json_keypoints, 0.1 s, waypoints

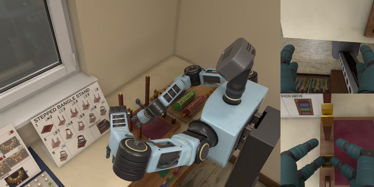R 472 68 175, 57 -3 -82, -6 -100 0, 30, tips 19 -23 131, 19 23 131, -19 11 128, -19 -12 128. L 368 301 256, 0 0 -100, 0 -100 0, 112, tips 19 66 131, 19 -66 131, -19 -66 131, -19 66 131. Base. Camera -126 751 1174, 48 -57 -66, -76 -65 0
{"right": {"points": [402.9, 71.8, 273.7, 473.1, 92.5, 175.4, 470.2, 43.0, 175.4], "thumb": [18.6, -22.9, 131.1], "index": [18.6, 22.9, 131.3], "middle": [-18.6, 11.4, 127.8], "ring": [-18.6, -12.0, 128.1]}, "left": {"points": [367.9, 301.0, 375.6, 367.6, 234.9, 255.7, 367.6, 366.6, 255.5], "thumb": [18.6, 66.1, 131.0], "index": [18.6, -66.2, 131.0], "middle": [-18.6, -66.2, 131.0], "ring": [-18.6, 66.2, 131.0]}, "base": [0.0, 0.0, 0.000]}

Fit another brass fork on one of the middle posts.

{"right": {"points": [402.7, 71.5, 264.6, 472.6, 91.9, 166.1, 469.6, 42.9, 166.1], "thumb": [18.6, -23.1, 131.4], "index": [18.6, 23.2, 131.3], "middle": [-18.6, 1.8, 123.5], "ring": [-18.6, -2.2, 123.8]}, "left": {"points": [367.9, 301.1, 375.5, 367.8, 235.1, 255.6, 367.8, 366.8, 255.4]}, "base": [0.1, 0.7, 0.000]}
